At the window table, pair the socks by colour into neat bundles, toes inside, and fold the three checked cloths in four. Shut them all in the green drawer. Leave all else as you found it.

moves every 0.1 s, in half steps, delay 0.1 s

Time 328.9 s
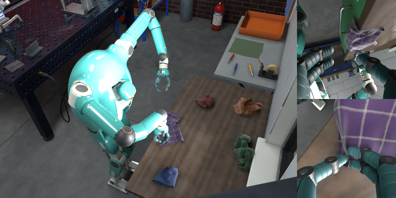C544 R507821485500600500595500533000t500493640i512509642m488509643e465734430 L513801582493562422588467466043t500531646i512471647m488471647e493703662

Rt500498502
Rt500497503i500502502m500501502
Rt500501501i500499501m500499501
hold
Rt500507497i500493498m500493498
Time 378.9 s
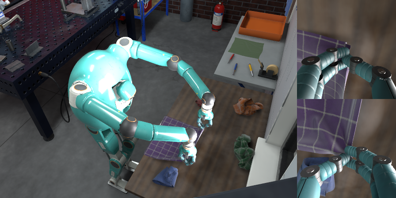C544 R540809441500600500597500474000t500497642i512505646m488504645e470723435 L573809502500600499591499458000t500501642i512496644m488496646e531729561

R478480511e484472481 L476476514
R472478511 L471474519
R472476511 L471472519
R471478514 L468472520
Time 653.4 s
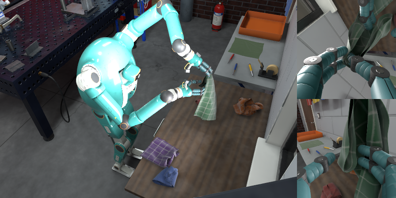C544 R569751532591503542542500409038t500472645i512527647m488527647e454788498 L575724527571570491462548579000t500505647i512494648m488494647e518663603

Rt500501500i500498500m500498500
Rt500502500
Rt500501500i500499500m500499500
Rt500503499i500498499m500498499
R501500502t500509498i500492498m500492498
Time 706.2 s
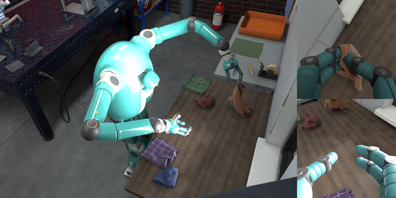C544 R540771472571558541550500414030t500476646i512523647m488523647e430715425 L624757545535573441408539493000t500503642i512495644m488495645e565712643

L472438483520506490500
L472440483520506490500
L472440483520506490500e500454471
L472440483518504491500
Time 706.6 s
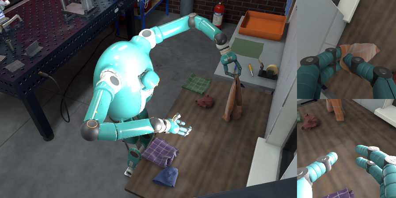C544 R540771472571558541550500414030t500476646i512523647m488523647e430715425 L619743542539578451412547504000t500503642i512495644m488495644e566703638

L469440482518504491500
L472440483519506489500
L472440483519506489500i500513494
L472440483520506490500
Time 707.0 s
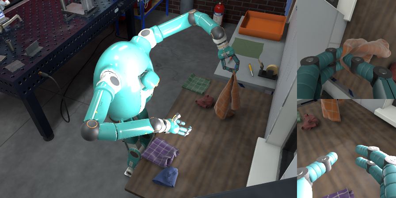C544 R540771472571557541550500414030t500476646i512523647m488523647e430715425 L613730538544581461416552514000t500503642i512495644m488495644e565694631

L472440483520506490500
L472440483518506491500
L472442483518504491500e485458460
L478452486515504490500e485462465
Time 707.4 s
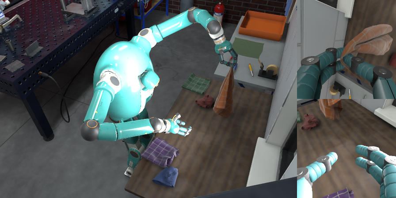C544 R540771472571557541550500414030t500476646i512523647m488523647e430715425 L607716534548583471420555525000t500503642i512495645m488495644e564686622

L484466490510504493500e489474477
L491484495505502497500
hold
hold
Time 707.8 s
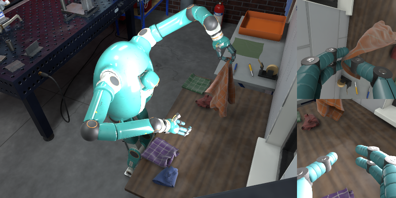C544 R539771472571557541550500414030t500476646i512523647m488523647e430715425 L603709532551583476423556532000t500503642i512496645m488495644e562680617

hold
L500498500
hold
E504486
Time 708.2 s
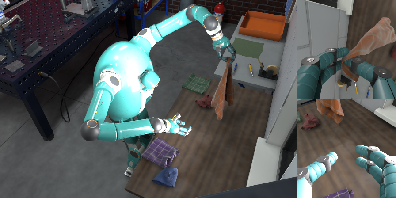C544 R540771472571557541550500414030t500476646i512523647m488523647e430715425 L603709532551583476423556532000t500503642i512496645m488495644e562680617

E510460
E517432
E520418
E518426
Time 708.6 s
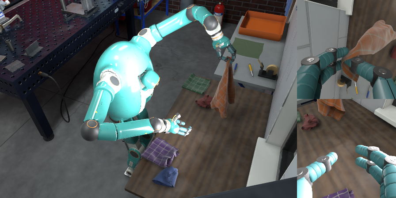C544 R540771472571557541550500414030t500476646i512523647m488523647e430715425 L603709532551583476423556532000t500503642i512496645m488495644e562680617

E512452
hold
Lt500483490
hold
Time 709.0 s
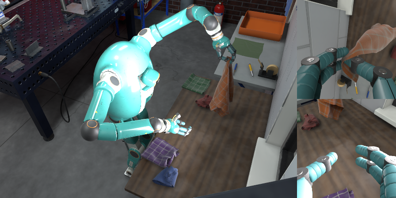C544 R540771472571557541550500414030t500476646i512523647m488523647e430715425 L603709532551583476423556532000t500503642i512496645m488495644e562680617

hold
Li500513493m500514493
hold
hold
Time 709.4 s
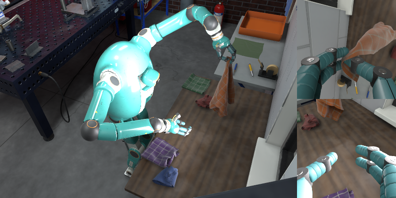C544 R540771472571557541550500414030t500476646i512523647m488523647e430715425 L603709532551583476423556532000t500503642i512495645m488495644e562680617

hold
hold
hold
hold
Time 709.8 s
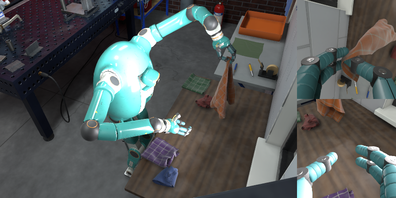C544 R540771472571557541550500414030t500476646i512523647m488523647e430715425 L603709532551583476423556532000t500503642i512495645m488495644e562680617

hold
hold
hold
hold
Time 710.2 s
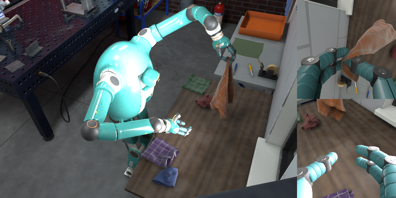C544 R540771472571557541550500414030t500476646i512523647m488523647e430715425 L603709532551583476423556532000t500503642i512495645m488495644e562680617

hold
hold
hold
hold
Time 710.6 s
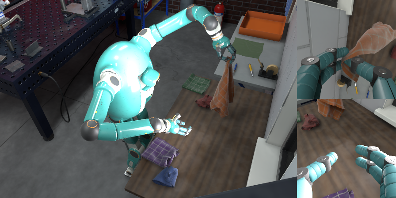C544 R540771472571557541550500414030t500476646i512523647m488523647e430715425 L603709532551583476423556532000t500503642i512495645m488495644e562680617

hold
hold
hold
hold
